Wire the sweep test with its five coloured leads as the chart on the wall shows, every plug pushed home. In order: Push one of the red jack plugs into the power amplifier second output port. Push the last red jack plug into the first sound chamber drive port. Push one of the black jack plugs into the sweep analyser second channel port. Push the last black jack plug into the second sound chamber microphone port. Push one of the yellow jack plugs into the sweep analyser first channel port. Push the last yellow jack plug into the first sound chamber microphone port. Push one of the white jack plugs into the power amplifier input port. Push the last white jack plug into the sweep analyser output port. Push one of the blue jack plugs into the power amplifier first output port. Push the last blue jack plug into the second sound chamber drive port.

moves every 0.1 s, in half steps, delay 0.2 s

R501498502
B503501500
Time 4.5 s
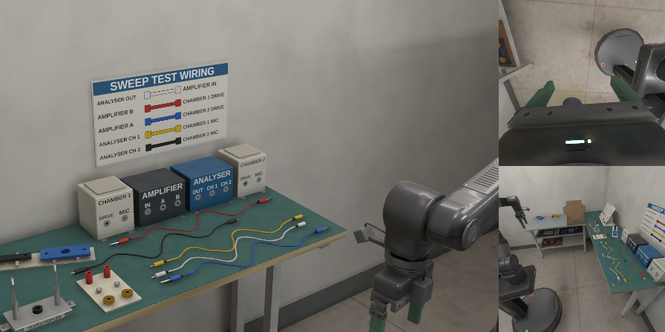C523 R563676473500600500569500572110e637589520

B510502500
B519504500
B529506500
B539508500
R499500504 B547510500
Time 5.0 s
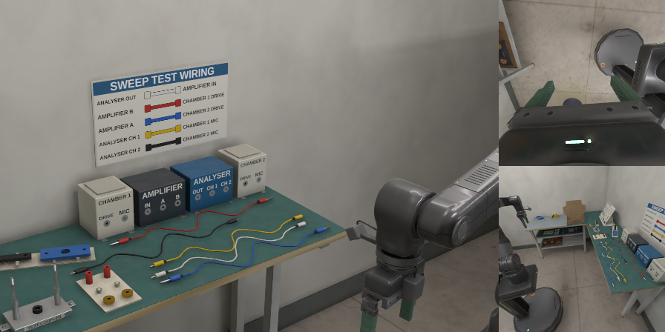C523 R558675476500600500569500572110e634589522

B553512501
B558513501
B562514500
B565514500
B567514500
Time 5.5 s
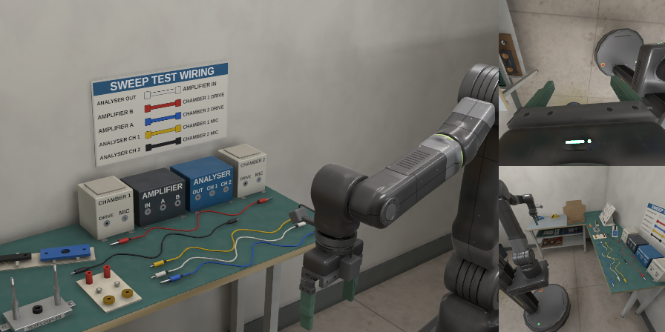C523 R534676491500600500569500572110e611589536

B566514500
B564514500
B561513501
B557512501
B551511500
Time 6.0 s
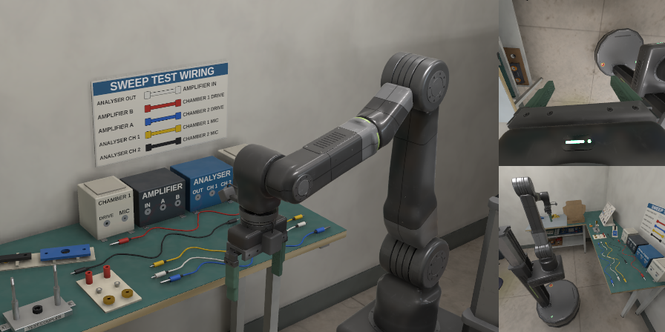C523 R506676508500600500569500572110e580589556

B543510500
B535508500
B526506500
B517503500
hold
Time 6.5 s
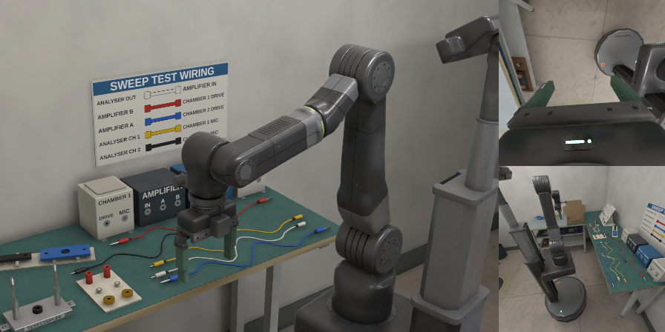C523 R482676523500600500569500572110e557589570

hold
hold
hold
hold
hold
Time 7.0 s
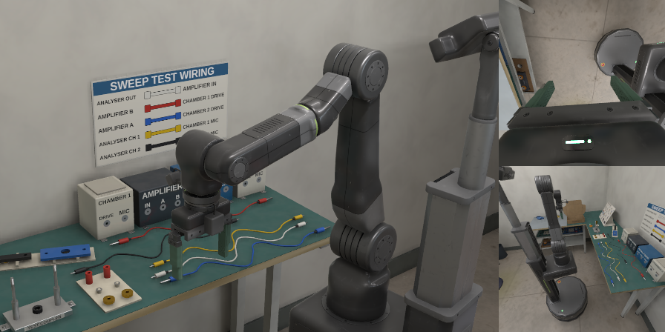C523 R480676524500600500569500572110e554589572

hold
R505502526500506500460
R510508553501512502460
R515512581503520503460
R517514597505524503500
R518518607505526503500
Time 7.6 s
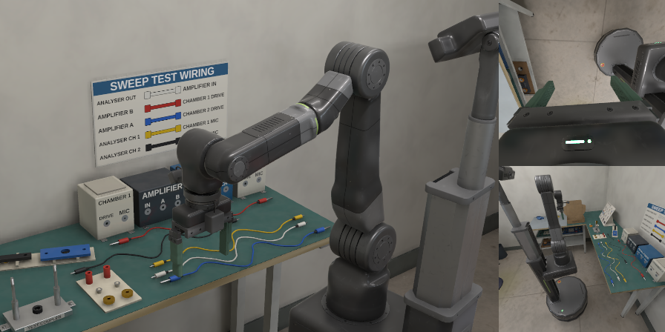C523 R480677529500600500572500569110e556588575

R520520608505528503460
R520520608505528503460
R518518609505528503478
R518520609504528501500
R520522608504528501500
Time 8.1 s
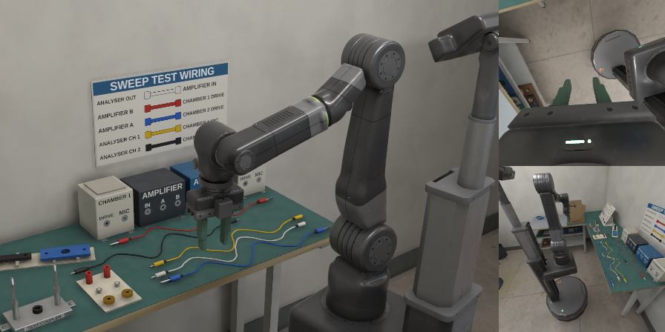C523 R485682557498600504587500549031e566586585

R520522608504526501500
R518522607507526502500
R518524607507528502500
R518526607506528500500
R518526609506528500500
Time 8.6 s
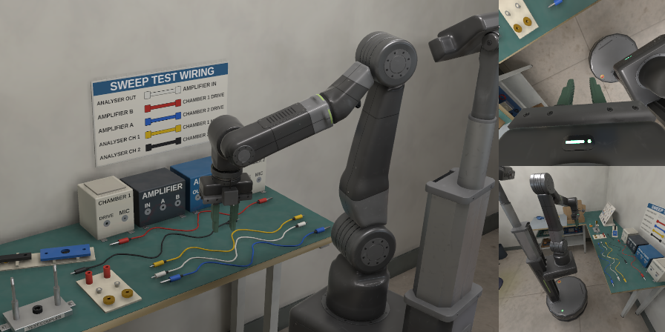C523 R490687586498600508597500525030e573586589

R518526609506528500500
R520526606506528500500
R518526607506526500500
R518528607506526498500
R518530607506528498500
